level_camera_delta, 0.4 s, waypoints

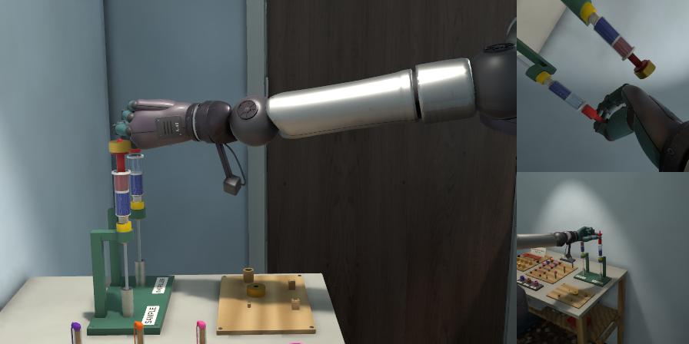R -212 155 1093, -55 1 83, -83 9 -55, 8, tips 15 28 124, 23 53 125, 6 50 126, -10 43 58, -22 41 53. Base. Camera 446, 0 21 98, 100 1 0

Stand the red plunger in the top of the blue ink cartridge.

R500525501502500499492t500508498i500499500m500495498r500499501l500500500 B500500500
